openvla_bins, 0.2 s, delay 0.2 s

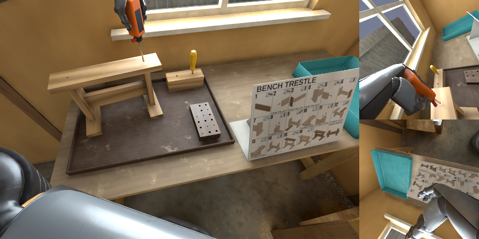R 570 -145 385, 26 -78 57, 0 59 81, 90, tips 17 -7 124, 28 99 125, 6 100 124, -17 101 121. L -148 -315 530, 3 57 82, -65 63 -41, 35, tips 24 -20 123, 26 -73 124, 6 -70 124, -14 -67 121. Base. Camera 1462, 0 -60 -80

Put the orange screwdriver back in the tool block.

128 128 128 128 128 128 240 128 128 128 128 128 128 128 128 128 128 128 128 128 121 118 128 128 128 52 128 128 128 128 128 128 128 128 128 128 128 128 128 128 128
